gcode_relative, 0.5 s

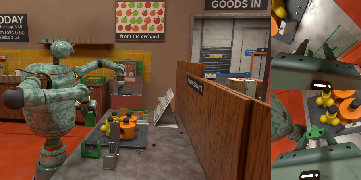R 341 -189 1076, 0 66 -75, 100 0 0, 56. L 442 304 1101, 0 0 -100, -34 94 0, 53. Base. Camera 695 -1275 1418, -8 98 -17, 100 8 2

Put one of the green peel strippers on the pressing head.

T1 G91 G1 X24.5 Y9.0 Z-24.0 A0.0 B0.0 C0.0 S45.5
